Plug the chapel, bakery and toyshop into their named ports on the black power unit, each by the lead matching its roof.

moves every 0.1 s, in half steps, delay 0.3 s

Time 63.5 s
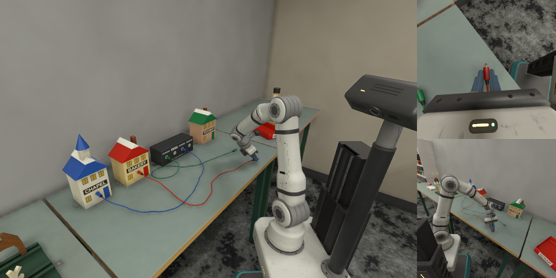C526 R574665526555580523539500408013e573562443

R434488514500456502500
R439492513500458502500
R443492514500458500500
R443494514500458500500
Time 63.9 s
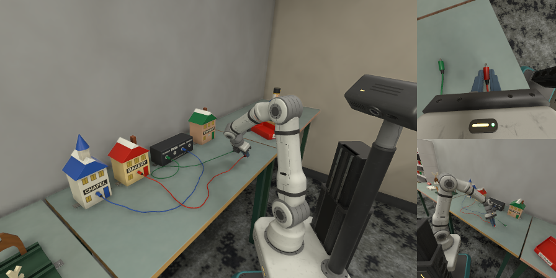C526 R559659530546580538564500423013e572561440

R441494514500458500500
R443496512500458502500
R443496512501456502500
R446496511502456500500
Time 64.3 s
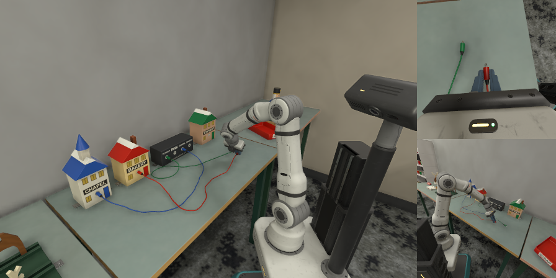C526 R547658532533581549584500445013e572561438

R446496511500458500500
R445498513500458500500
R445498513500458500500
R446498511500458500500
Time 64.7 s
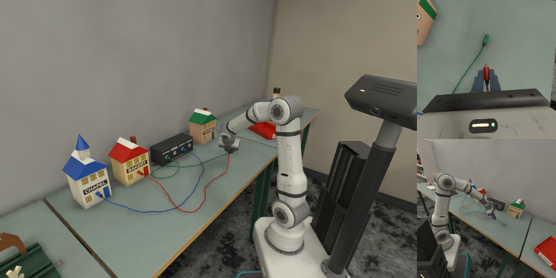C526 R537657535518581556595500469013e572561437

R444500510500458502500
R443500512500456502500
R443500512502456500500
R443500512502458500500
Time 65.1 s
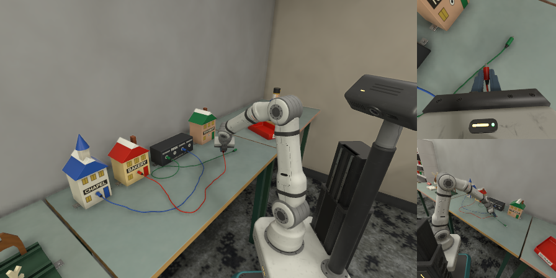C526 R525657537500581559600499501013e571561438

R442502510500458500500
R441502514500458500500
R438504515500456500500
R436504515502456500500
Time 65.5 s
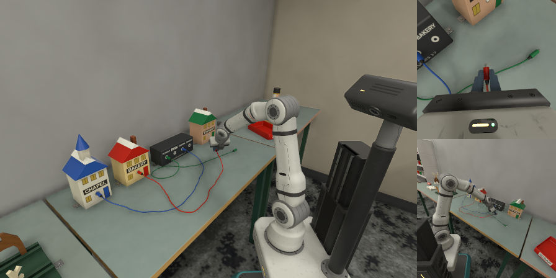C526 R515657539484581557596500527013e569562441

R432506518500456500500
R429508521500458500500
R430510523500460500500
R438508525502466500500
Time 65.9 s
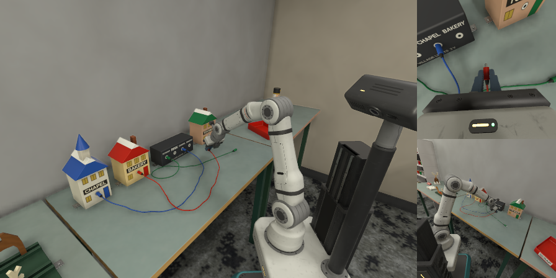C526 R503658542469581549585500553013e566564447

R451504523502476500500
R466504518500488500500
R481502512500494500500
R490500508
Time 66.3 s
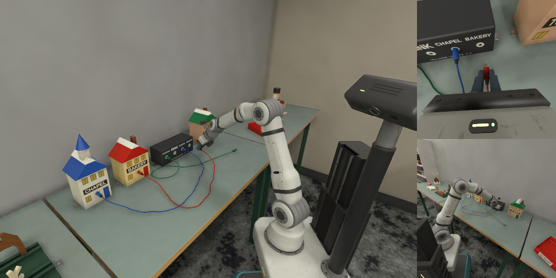C526 R488660547455581538565500576013e560570456

hold
hold
hold
R493496504
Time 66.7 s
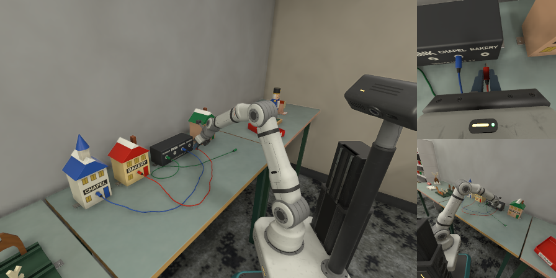C526 R483660550453581535560500580013e557572460

R485494509
R482494512
R485496511
R487496509
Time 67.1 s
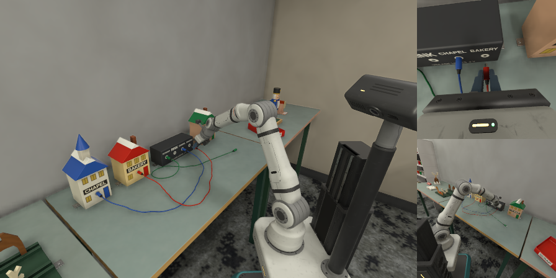C526 R482660551453581535560500580013e557572460

R488498507
R490500508
R490500508
R490500508
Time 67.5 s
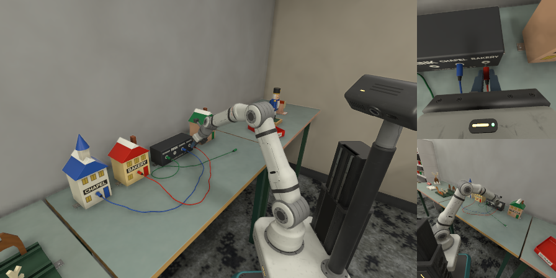C526 R479659553453581535560500580013e555574462

R487500509
R485500511
R482500512
R480500514
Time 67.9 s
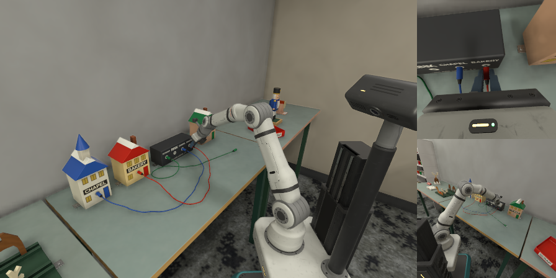C526 R477659554453581535560500580013e554575463

R480500515
R482500514
hold
hold
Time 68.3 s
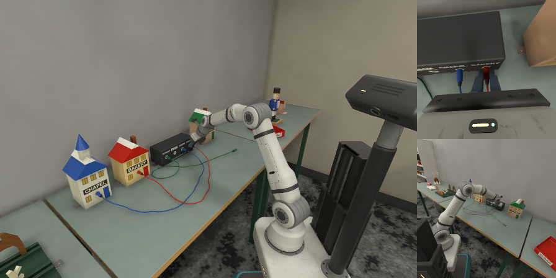C526 R476659555454582534560500580013e553576464

R482500514
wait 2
R490500508
R498500501
R500500498
R503500497
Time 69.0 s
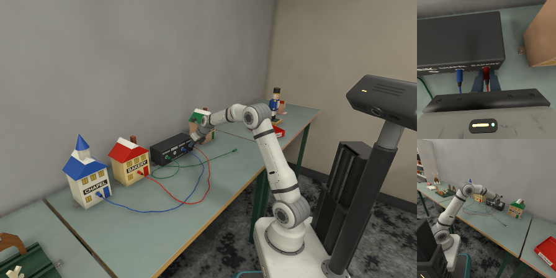C526 R476659555454582534560500580013e552577464

hold
hold
R500498500500500500500
hold
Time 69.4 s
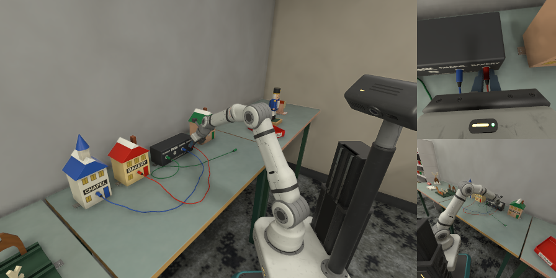C526 R476659555453581535560500580013e553576463

hold
hold
R500498500500500500519
hold
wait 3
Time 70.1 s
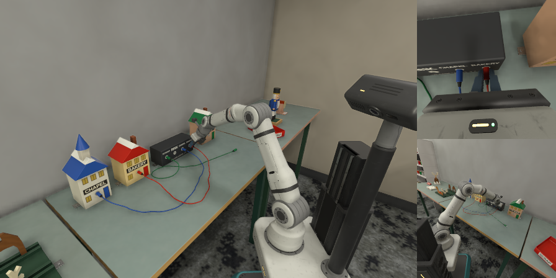C526 R476659555453581535560500580015e553576463

hold
R502500499
R510494494500502500500
R519482488500504500500
R535468482500512500500
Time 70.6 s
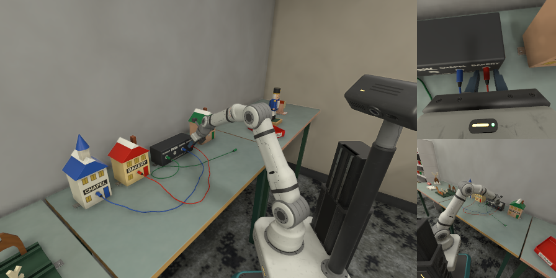C526 R476659555453581535560500580032e553576463

R551462480500520500500
R565464481500530500500
R575470488500538500500
R580480495500542500500
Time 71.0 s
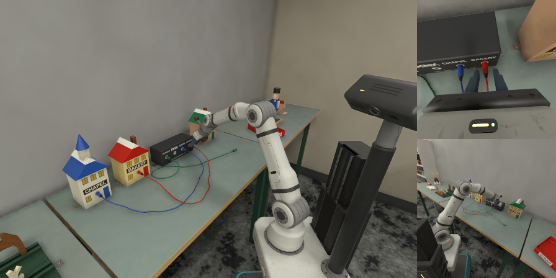C526 R481655552455581538564500577032e556573460

R578488503500542500500
R577494507500542500500
R574498510498542500500
R573502512498542500500
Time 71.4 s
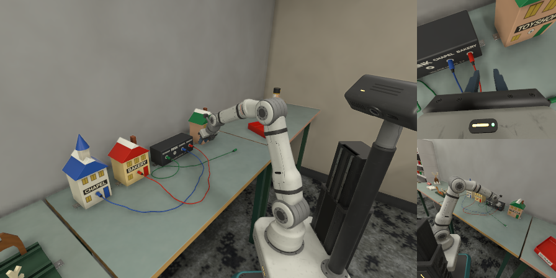C526 R496650550466581548581500558032e563567451

R573506514500542500500
R573508514500542500500
R574510517500542500500
R578516520498542500500
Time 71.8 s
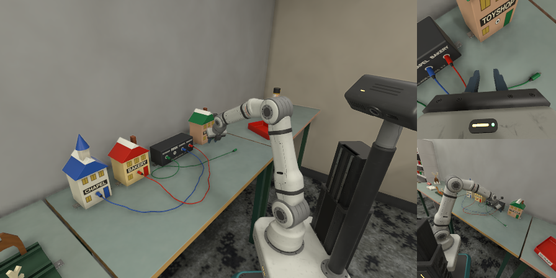C526 R511650552481581555595500533032e567564447

R581520521500542500500
R578524520500536500500
R565528519500530500500
R546528514500520500500
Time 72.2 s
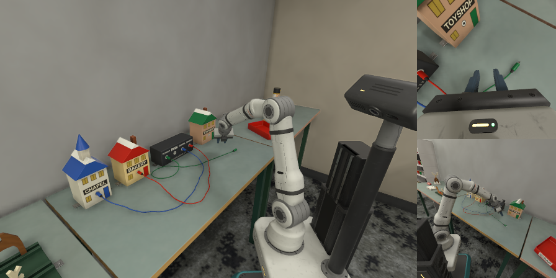C526 R524652555495581559600500508032e569564447

R525524506500512500500
R512516503
R504508501
hold
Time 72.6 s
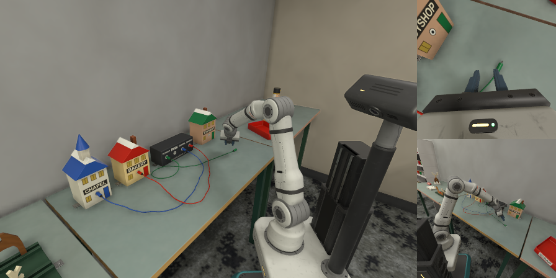C526 R538657559508581558599500486032e569565451

R500500500
hold
hold
hold
R507500504500512500500
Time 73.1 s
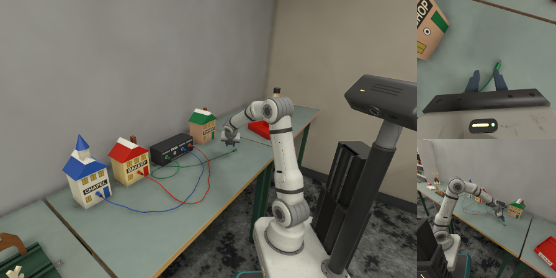C526 R539659559509581558599500485032e569566452

R515502508500522500500
R520504511500532500500
R522504512500536500500
R520506511500538500500
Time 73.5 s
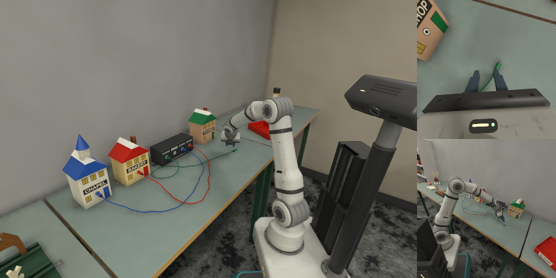C526 R539659559510581558598500483032e569566452

R518508509500538500500
R519512507499538498500
R517516506498538500500
R513528505500530500500
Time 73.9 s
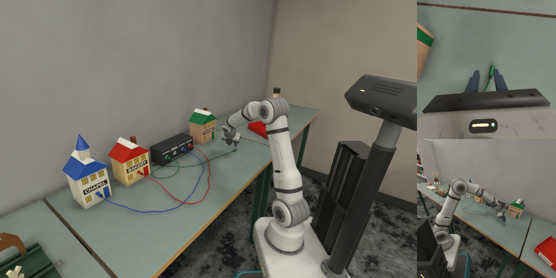C526 R543660562523581554592500460032e566568456

R509538504500520500500
R506536501500510500500
R502530500500504500500
R500516500
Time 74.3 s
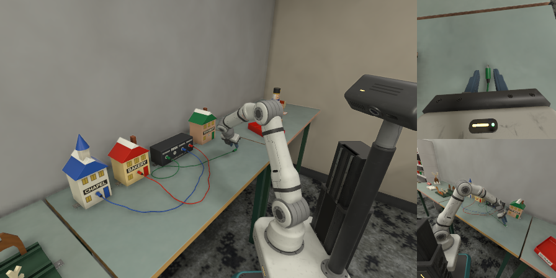C526 R546662563535581547580500440032e563572462

R500510500
hold
hold
hold
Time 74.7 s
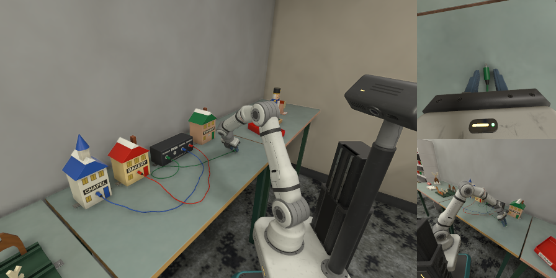C526 R547669563538581545576500435032e561574465

R500500500500500500468
hold
hold
hold
hold
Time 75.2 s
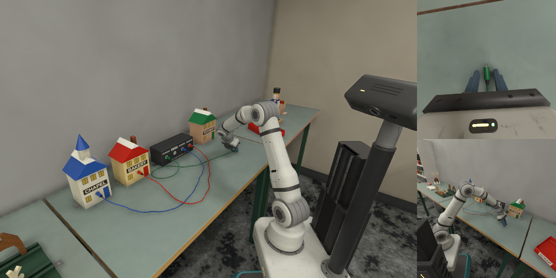C526 R547670563538581545576500435032e561574466

hold
R500498500
R500488502500494500500
R497476503500488500500
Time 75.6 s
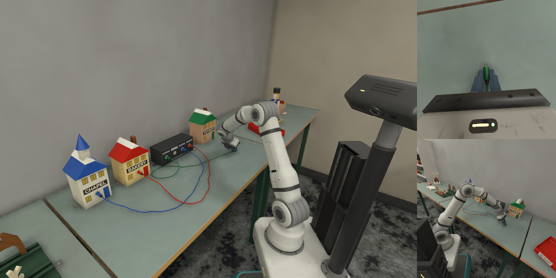C526 R547670563538581545576500435013e561574466

R494466507500480500500
R488464514500474500500
R485464519500466500500
R481468524502462500500
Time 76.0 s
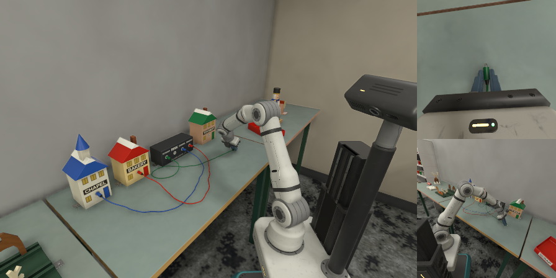C526 R547667563536581547579500439013e562573464

R479474526502460500500
R477480527502460500500
R475484527500460500500
R475488527500460500500
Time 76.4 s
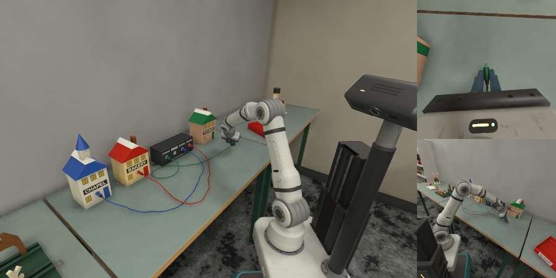C526 R544660567524581554591500459013e565571461

R473492526500460500500
R473496524500460500500
R474496522500460500500
R476498523502460500500
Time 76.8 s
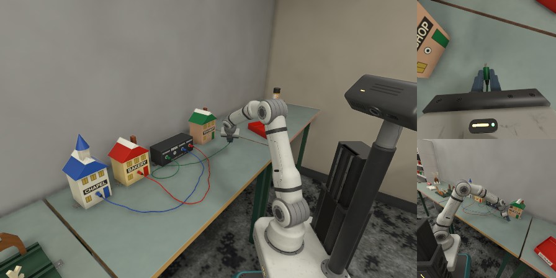C526 R539658572510581558598500482013e567570461

R474500522502460500500
R474502522500460500500
R474502522500460500500
R472502522500460500500
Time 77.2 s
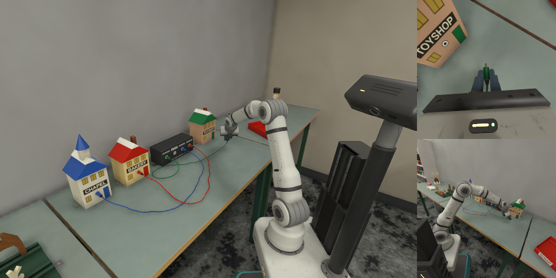C526 R533657577492581558599500513013e568571463

R470502519500460498500
R470504519500460498500
R468506519502460500500
R468506521501458502500
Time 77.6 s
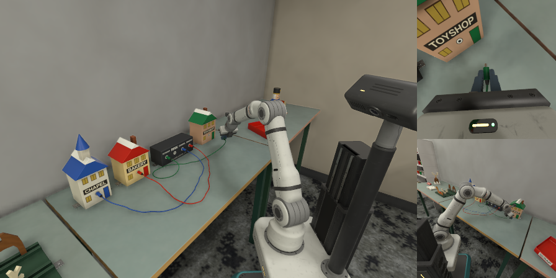C526 R529658581478581555593500536013e569573468

R465506522502458500500
R464506522500460500500
R464506520500466500500
R471504517500474500500
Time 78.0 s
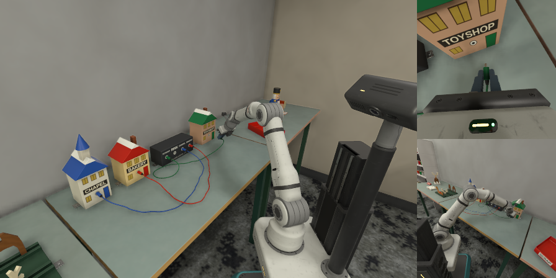C526 R522659586462581546577500563013e569578474

R478502513500484500500
R483500510500490500500
R488500507
hold
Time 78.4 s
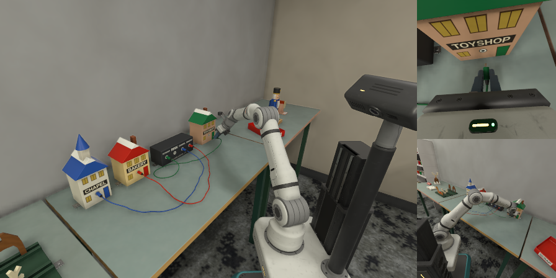C526 R516660589454581537563500578013e567584482

hold
R500498500
hold
hold
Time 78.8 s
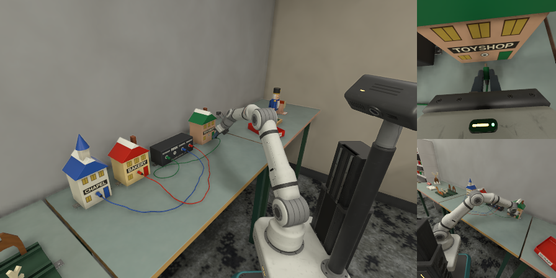C526 R513660591453581535560500580013e566587484

hold
R493498504
R488496507
R483498510
R485498509
R487498509
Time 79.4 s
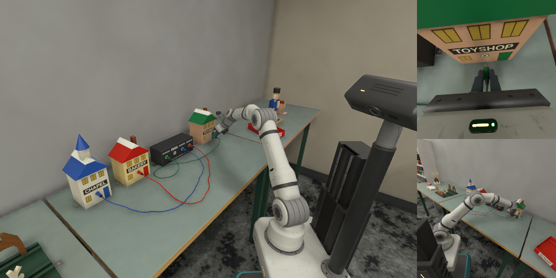C526 R513660591453581535560500580013e566587484

R490498508
R490498508
R490500508
R490500508
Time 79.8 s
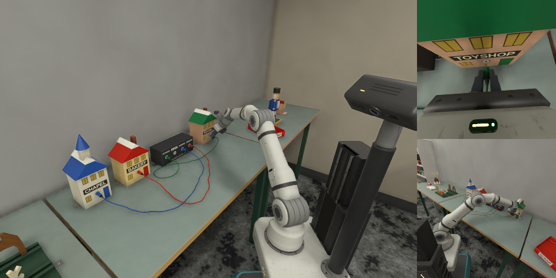C526 R510659593453581535560500580013e564589486

R489500510
R485500511502500500500
R482500512
R480500514
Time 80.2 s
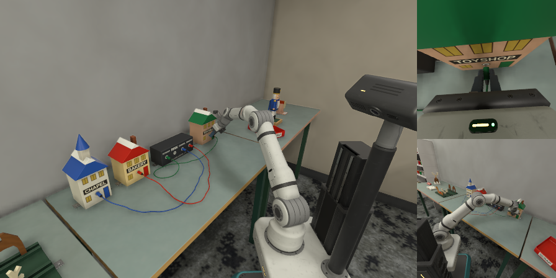C526 R509659594453581535560500580013e563591487

R478500515
R478500515
hold
R480500514
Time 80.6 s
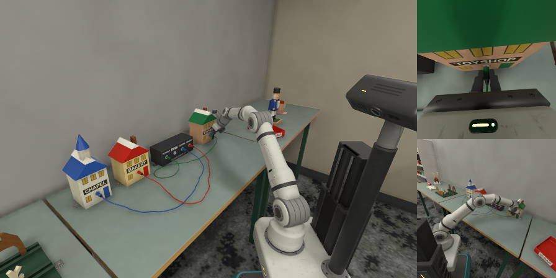C526 R508659595454582534560500580013e562592488

hold
hold
hold
hold
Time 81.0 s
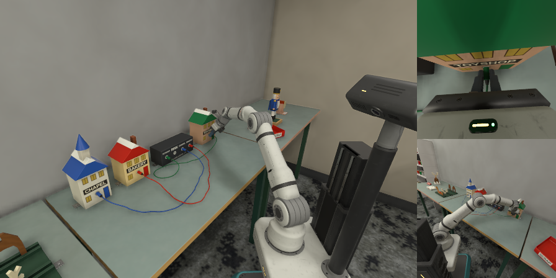C526 R507659595454582534559500580013e562593489

R490500506
R498502501
R500502498
R503500497
hold
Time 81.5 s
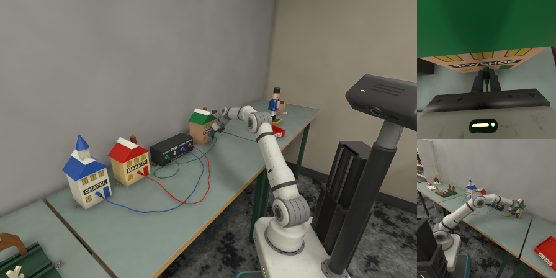C526 R507659595454582534560500580013e562593489

hold
R500498500
hold
hold
hold
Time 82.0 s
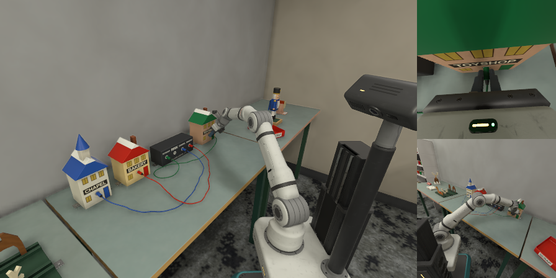C526 R507660595453581536560500580013e563591488

R500498498500500500526
hold
hold
hold
R500500500
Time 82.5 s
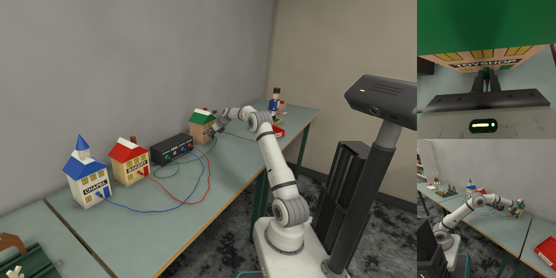C526 R507660595453581535560500580013e563592488

hold
hold
R507494496
R515484489
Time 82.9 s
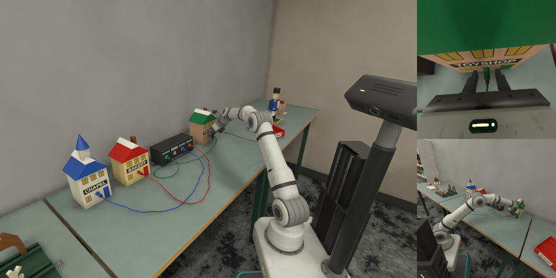C526 R507659595453581535560500580039e563591488

R528468480
R537454474
R550442465
R558434457
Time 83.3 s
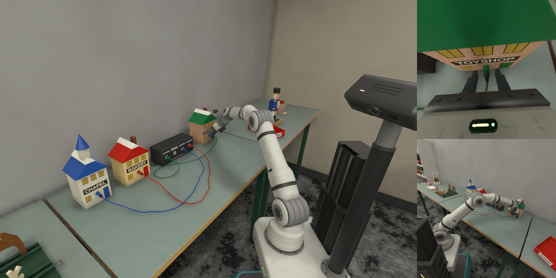C526 R509657594453581535560500580039e563590487

R564432450
R566434451
R563442454
R555450460
